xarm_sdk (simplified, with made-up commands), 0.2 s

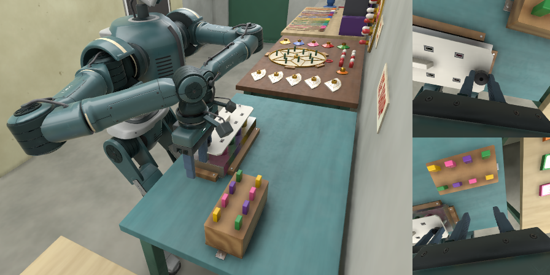R 382 -340 195, 0 0 -100, 0 -100 0, 53. L 309 -152 118, 1 1 -100, -2 -100 -1, 29. Base. Camera 645 -785 627, -38 73 -57, 90 43 -5
right.set_servo_cartesian([382.1, -340.4, 195.3, -180.0, 0.0, -0.1])
right.set_gripper_position(408)
left.set_servo_cartesian([308.6, -151.7, 118.0, -179.3, -0.7, -1.3])
left.set_gripper_position(221)
base.move(0.0, 0.0, 0.0)

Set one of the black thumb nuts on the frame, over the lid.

right.set_servo_cartesian([382.3, -340.5, 195.0, -180.0, 0.1, -0.1])
left.set_servo_cartesian([308.6, -151.4, 115.9, -179.3, -0.6, -1.3])
left.set_gripper_position(191)
